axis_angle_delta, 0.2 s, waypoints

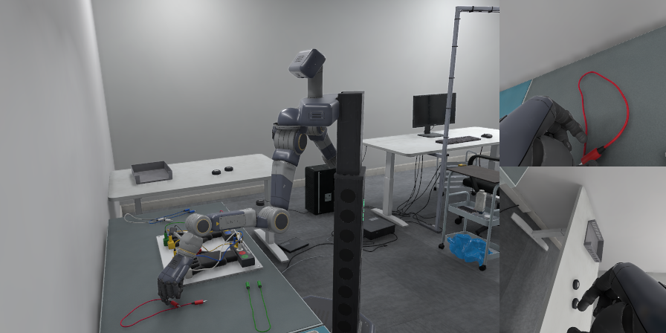R 321 -445 1073, 20 -61 -77, 95 31 0, 11, tips 15 28 124, 15 65 125, 6 44 74, -10 40 66, -21 39 60. L 337 684 787, -1 0 -100, -34 -94 0, 12, tips 15 -29 124, 15 -68 125, 6 -43 72, -10 -41 64, -21 -39 58. Base. Camera -264 1507 1451, 36 -90 -25, -93 -36 -4

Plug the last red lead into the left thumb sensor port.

right position: 0.0 0.0 0.0; gripper: 1.2; thumb: 0.0 0.0 0.0; index: 0.0 0.0 0.0; middle: 0.0 0.0 0.0; ring: 0.0 0.0 0.0; little: 0.0 0.0 0.0
left position: 0.3 -0.2 1.2; rotation: 0.36 0.93 0.00 6.0; gripper: 1.1; thumb: 0.0 0.1 0.0; index: 0.0 0.2 0.0; middle: 0.0 0.0 0.1; ring: 0.0 0.0 0.1; little: 0.0 0.0 0.1
base: 0.0 0.0 0.0
